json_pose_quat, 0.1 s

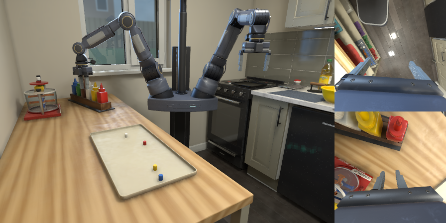R 201 -604 173, 0 0 -100, 39 92 0, 30. L 432 308 305, 0 0 -100, 0 100 0, 110. Base. Camera 1427 -101 395, -96 0 -29, 0 100 0
{"right": {"position": [0.201, -0.604, 0.173], "rotation": [0.001, 0.197, 0.980, 0.000], "gripper": 0.030}, "left": {"position": [0.432, 0.308, 0.305], "rotation": [0.001, 0.000, -1.000, -0.001], "gripper": 0.110}, "base": [0.000, 0.000, 0.000]}

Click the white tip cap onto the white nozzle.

{"right": {"position": [0.260, -0.569, 0.160], "rotation": [0.002, 0.197, 0.980, 0.002]}, "left": {"rotation": [0.001, 0.000, -1.000, 0.000]}}
